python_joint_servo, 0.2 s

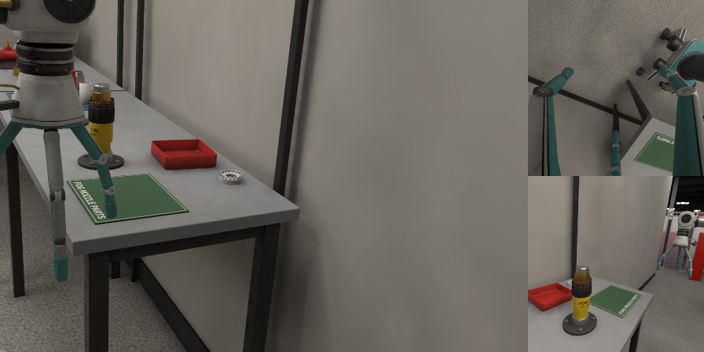R joints -35 56 27 116 -120 91 97, 274 -460 869, 0 1 -100, 0 100 1, 175, tips 0 -96 200, 83 48 200, -83 48 200. Torso joints 469. Base. Camera 209 -1114 1189, 45 83 -33, 89 -44 10
arm.servo_j([-0.607, 0.975, 0.476, 2.018, -2.102, 1.590, 1.698])
arm.gripper.move(0.175)
arm.move_thumb(0.000, -0.096, 0.200)
arm.move_index(0.083, 0.048, 0.200)
arm.move_middle(-0.083, 0.048, 0.200)
torso.move(0.469)
base.move(0.000, 0.000, 0.000)

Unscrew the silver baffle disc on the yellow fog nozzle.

arm.servo_j([-0.602, 0.979, 0.469, 2.034, -2.106, 1.599, 1.716])
base.move(0.028, 0.036, 0.002)
